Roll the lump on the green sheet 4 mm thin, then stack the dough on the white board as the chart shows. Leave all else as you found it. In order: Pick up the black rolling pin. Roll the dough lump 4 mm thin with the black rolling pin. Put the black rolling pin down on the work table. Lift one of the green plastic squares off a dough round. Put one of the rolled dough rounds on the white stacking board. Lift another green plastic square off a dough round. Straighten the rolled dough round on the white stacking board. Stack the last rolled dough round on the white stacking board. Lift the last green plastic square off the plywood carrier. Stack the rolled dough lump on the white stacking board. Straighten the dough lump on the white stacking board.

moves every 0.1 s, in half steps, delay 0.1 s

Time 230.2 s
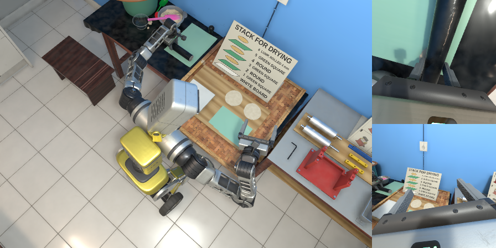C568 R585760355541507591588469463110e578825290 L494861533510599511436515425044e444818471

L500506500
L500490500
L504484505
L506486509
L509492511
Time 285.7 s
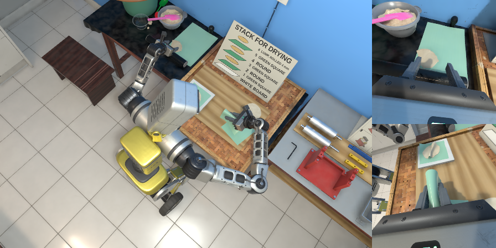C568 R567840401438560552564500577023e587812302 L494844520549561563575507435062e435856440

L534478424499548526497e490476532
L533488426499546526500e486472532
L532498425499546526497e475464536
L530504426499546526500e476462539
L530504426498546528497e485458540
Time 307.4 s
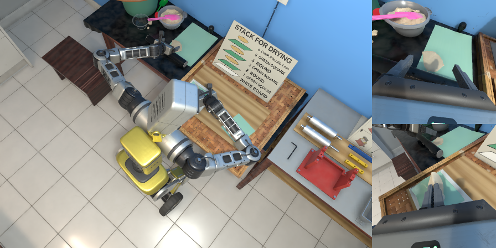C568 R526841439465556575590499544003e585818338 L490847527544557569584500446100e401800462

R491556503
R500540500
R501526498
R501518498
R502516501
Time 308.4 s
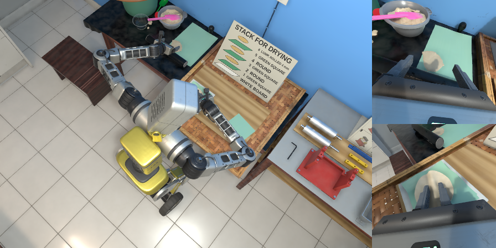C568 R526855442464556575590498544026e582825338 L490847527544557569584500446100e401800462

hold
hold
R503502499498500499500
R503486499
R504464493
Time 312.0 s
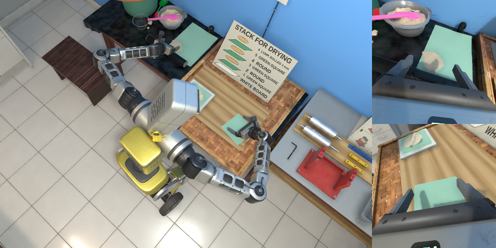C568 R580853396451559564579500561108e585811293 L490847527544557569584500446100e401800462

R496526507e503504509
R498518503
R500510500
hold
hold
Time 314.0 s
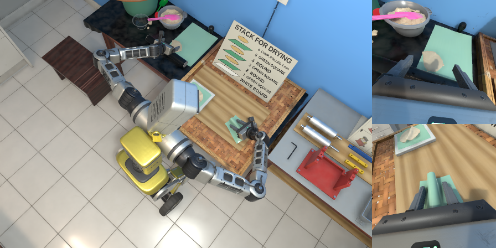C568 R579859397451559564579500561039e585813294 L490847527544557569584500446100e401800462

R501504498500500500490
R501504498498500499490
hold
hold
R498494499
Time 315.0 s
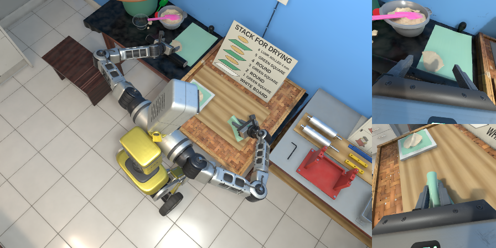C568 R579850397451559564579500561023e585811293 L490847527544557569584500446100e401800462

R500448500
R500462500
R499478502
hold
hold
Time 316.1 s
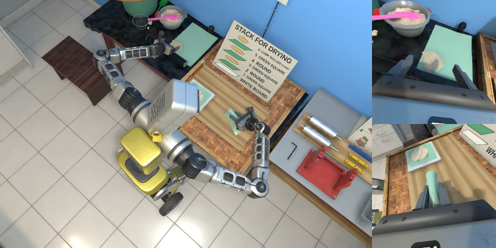C568 R572839403448558563577500564023e587808298 L490847527544557569584500446100e401800462

R417488565500492500500
R417490565502492501500
R419492563501492503500
R420490564502492501500
R420488564502492501500
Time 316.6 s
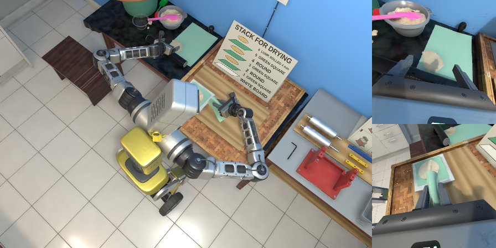C568 R549837421443558559572500569023e590809318 L490847527544557569584500446100e401800462

R417490565502492501500
R419492563502492501500
R422502561502494501500
R429516558502496501500
R441538547e473508561
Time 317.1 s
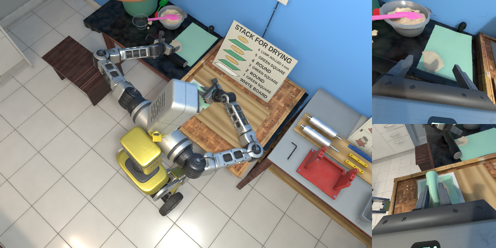C568 R527835439438556555567500575023e586810342 L490847527544557569584500446100e401800462

R458552534e477520538
R479556517e483528518
R494554506
R502540501
R501528498
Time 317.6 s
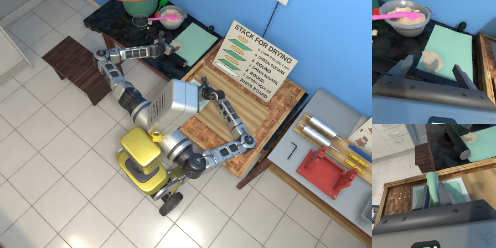C568 R517848447438556554566500575023e580816351 L490847527544557569584500446100e401800462

R500516500
R500510500500500500540
R500504500500500500540
R500500500500500500540
R502498501500500500527
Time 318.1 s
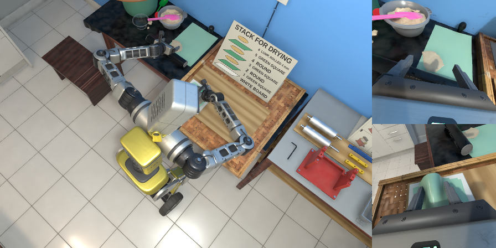C568 R517852447438556554566500575063e579818351 L490847527544557569584500446100e401800462

hold
R500500500
R501498498
R504482493
R513464487
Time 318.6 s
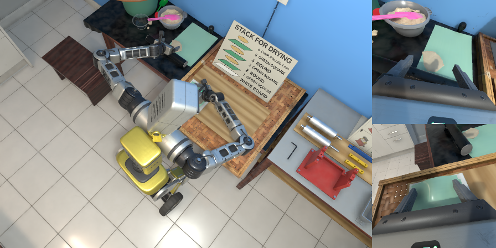C568 R517851447438556554566500575090e580818351 L490847527544557569584500446100e401800462

R535452470
R552450455
R551458457
R537472467
R520486482
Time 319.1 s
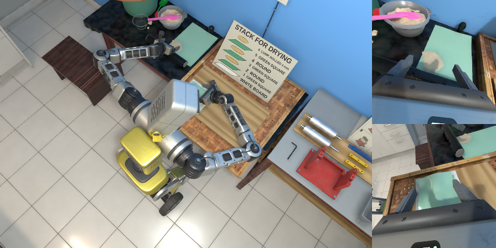C568 R528840438438556555566500575090e586813341 L490847527544557569584500446100e401800462

hold
hold
hold
R510498492 L501502503496500502489
R522494481 L502504504491500506478
R541488465 L504508508485500512500
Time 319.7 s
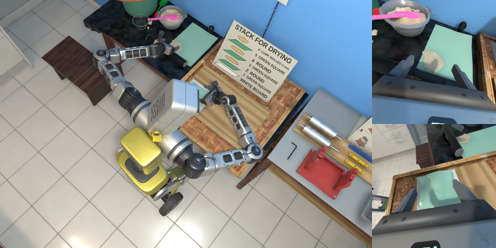C568 R530838436438556554566500575090e587812337 L490847527544558568584500446089e401801462

R557484452 L504512508477502516488e526508515
R564480444 L505512511473502518500e535508519
R565480443 L505512511473502518489
R566480441 L504514508473502518500
R568480442 L504514508472504520489
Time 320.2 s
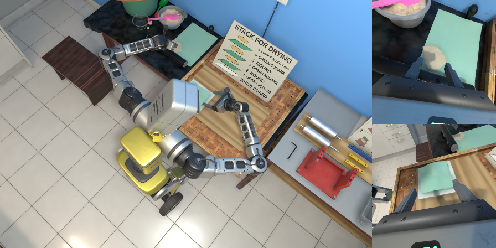C568 R545834423438556555566500575090e590810321 L492850530535577554583501445055e409803466

R568480442 L505512511472504520500
R568480442 L505512511472502520489
R565480443 L504510508472502520500
R559482448 L503510507473502518494
R545488463 L502510508475502519500
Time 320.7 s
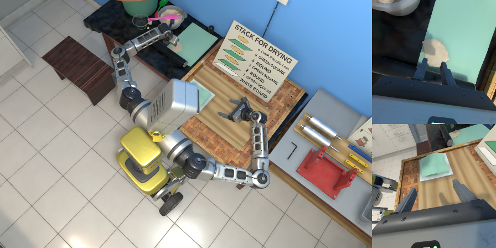C568 R564828406438556555566500575090e589807305 L493854532521593530581501442033e425807472

R528492476 L503510509476502518500
R513498487 L504506505482502512500
L501502503490500508500
hold
L499502502499500502500
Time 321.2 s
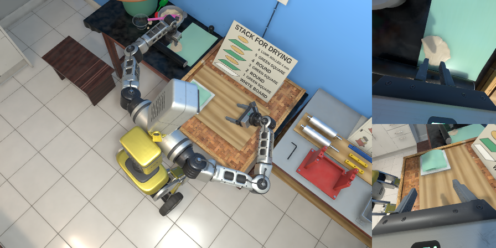C568 R571826400438556555566500575090e588806301 L494855534508599511580500440027e441806474

hold
hold
L509514508
L515530517499500502500
L517536521
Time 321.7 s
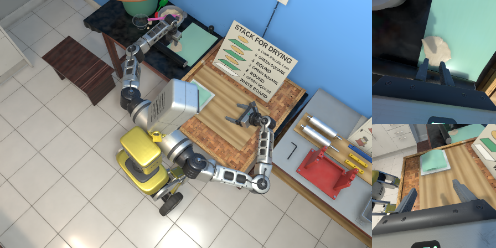C568 R571826400438556554566500575090e588806301 L494857535508599510580500440027e443806474

L515534520499500502500
R500498500 L508530513
L504526505
L499520502
L500514500
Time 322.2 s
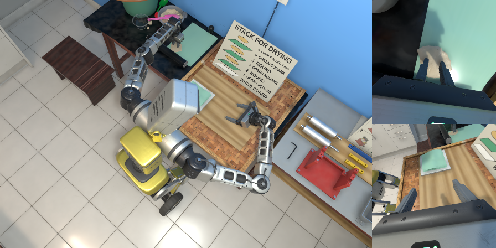C568 R571826400438556554566500575090e588806301 L497866538506599509580500440027e455807473

L500510500
L498512499
L498510499500500500490
L498510499499500502490
L500510500499500502490
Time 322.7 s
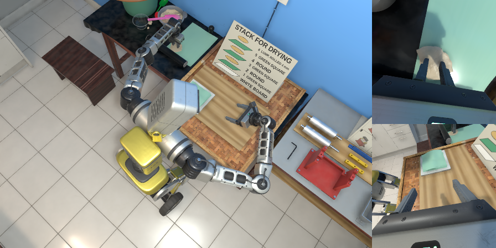C568 R571826400438556555566500575090e588806301 L497866538507599510580500440027e455807473

L500510500500500500495
hold
hold
L498510499499500502493
L498510499499500502493
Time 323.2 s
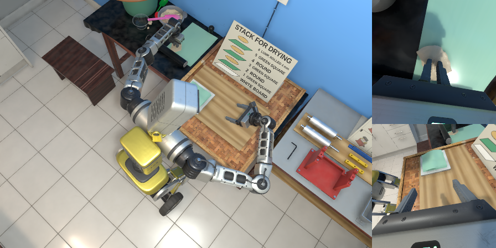C568 R571826400438556555566500575090e588806301 L498867539507599510580500440014e455807473

hold
hold
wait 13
L498510499500500500495
hold
hold
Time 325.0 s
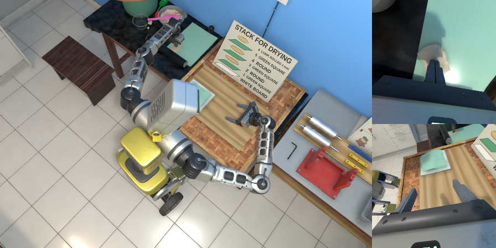C568 R571826400438556555566500575090e588806301 L498866539507599510580500440000e455807473

hold
L498502499
L497494498
L497480501
R500500500 L499462502
L501442498
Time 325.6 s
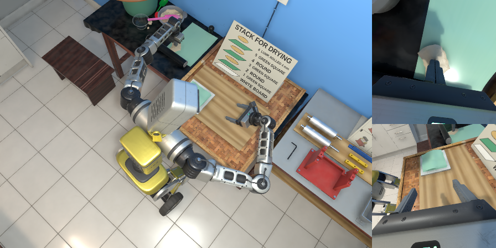C568 R571826400438556554566500575090e588806301 L497863539507599509580500440000e454807473

L499432497
L500438500
L500452500
L500474500
hold
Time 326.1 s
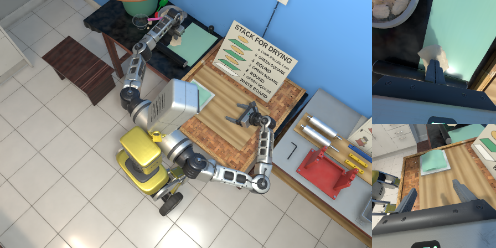C568 R571826400438556554566500575090e588806301 L497848538507599510580500440000e452800474

hold
hold
hold
L505492486
L510480471
L516470448500502500500
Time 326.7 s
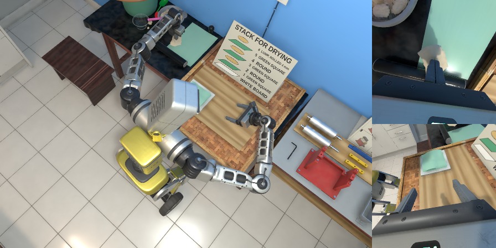C568 R571826400438556554566500575090e588806301 L498847536506599509580501440000e451800474

L522468425497506501500
L526476409497512501500
L530486399500516500500
L530496395500520500500
L531498393497522501500
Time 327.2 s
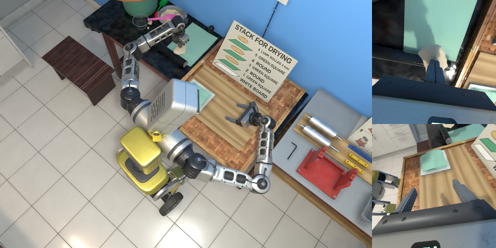C568 R571826400437556554566500575090e588806301 L505840513507599509574501432000e440802475

L531500393497520501500
L531500393498520499500
L532500392498522499500
L534500393497522501500
L533500394497522501500
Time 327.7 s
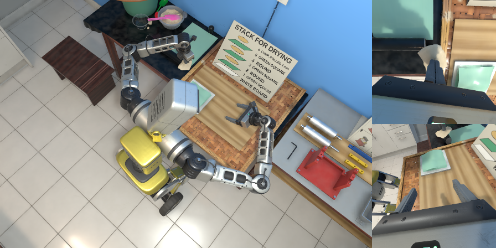C568 R571826400437556554566500575090e588806301 L513840484509599508559501419000e438805474

L531500393499522502500
L531500393500522500500
L532502396498520499500e547496498
Re501492498 L530514399497516501500e547488498
L527524407499512502500e549498495
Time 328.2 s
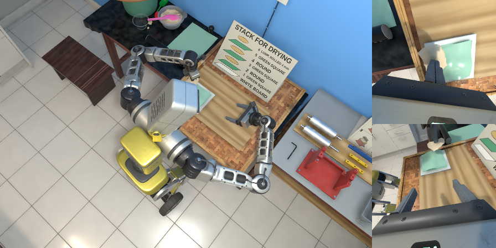C568 R571826400437556554566500575090e588806301 L521841455510599505542501409000e449806474

L522536428500506500500
L516546451
L508548474
L501542491
L500530500
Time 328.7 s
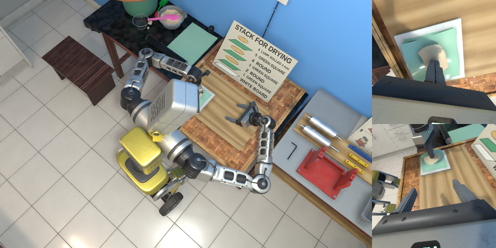C568 R571826400438556554566500575090e589805301 L526852440509599505538501408000e458810472

L500518500
L500512500
L500508500500500500514
hold
hold
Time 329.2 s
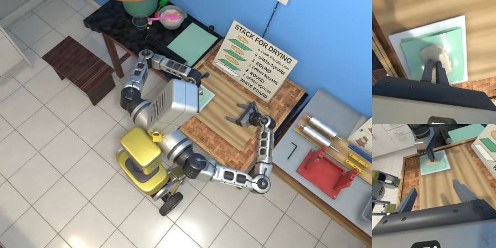C568 R571826400438556554566500575090e589805301 L526856440510599505538501408014e457812471

hold
L500500500
L500490500
L500478500
L500480500
L500490500
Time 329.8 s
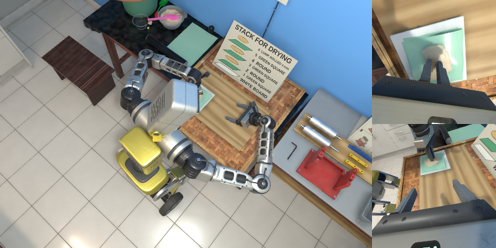C568 R571826400438556554566500575090e589805301 L526854440510599505538501408014e458811471

L500496500
hold
hold
L500500500500500500486
hold
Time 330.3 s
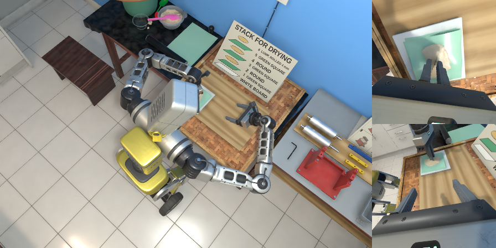C568 R571826400438556554566500575090e589805301 L526852440509599505538501408014e458810472

hold
hold
L500502500
L500514500
L500526500
L500526500
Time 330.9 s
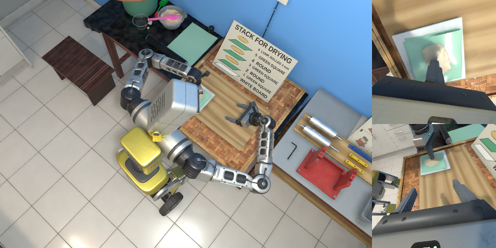C568 R571826400438556554566500575090e589805301 L526853440510599505538501408000e458811471

L500518500
L500512500
hold
L500502500
L498488499
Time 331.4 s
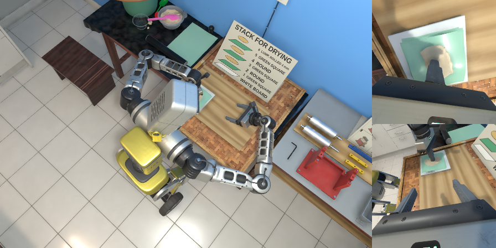C568 R571826400438556555566500575090e589805301 L526856440510599505538501408000e457812471

L500468500
L500450500
L500448500
L500458500
L500478500
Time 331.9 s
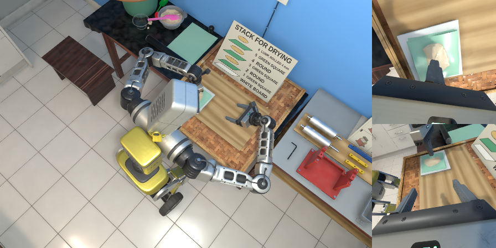C568 R571826400438556554566500575090e589805301 L526846440510599505538501408000e459808472

L500494500
L500500500
hold
L500500500499502497522
L496496502499506494500
L488494507500514490529
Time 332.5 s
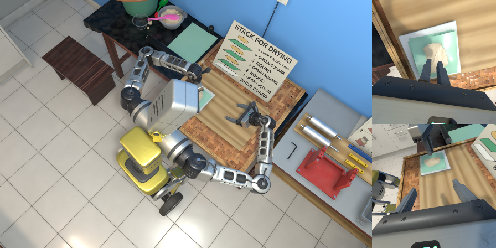C568 R571826400438556554566500575090e589805301 L526844440511599504537500407022e459807472

L479488510502524479500
L472482513500534471522
L467480514500540468500
L467478514501542467522
L465476513502542465500
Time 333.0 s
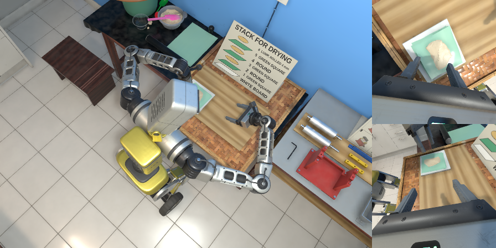C568 R571826400437556554566500575090e589805301 L519840444534594498508495400080e440807474

L463476511499542466511
L463478511498542467500
L468478512500538468500
L477482509501528477500
L485488504501518484500
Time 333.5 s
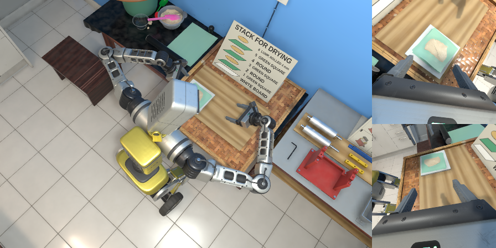C568 R571826400437556554566500575090e589805301 L509833447558580481470499405100e408801467

L493496503
hold
L500500500500500500500
hold
hold
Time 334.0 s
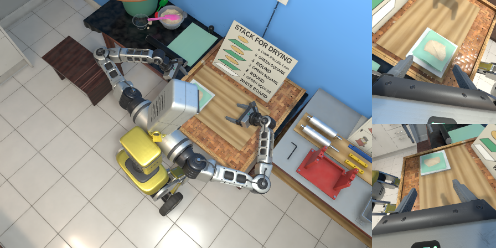C568 R571826400438556554566500575090e589805301 L508832447561577478465501406100e403798464

hold
hold
hold
hold
